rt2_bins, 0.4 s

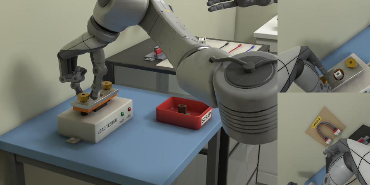R 610 -288 231, 34 93 -11, 92 -35 -14, 104, tips 9 -10 133, 25 112 135, 7 113 135, -11 113 131. L 812 189 94, 0 0 -100, -99 11 0, 14, tips 15 -27 134, 18 -66 134, 7 -47 80, -11 -44 71. Camera 343 1008 443, 36 -86 -35, -92 -38 -1

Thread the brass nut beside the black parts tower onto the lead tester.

0 128 128 128 128 128 128 0 128 128 128 128 128 128 128 128 128 128 128 128 138 145 128 128 128 128 214 128 126 128 127 121 129 128 128 128 128 128 128
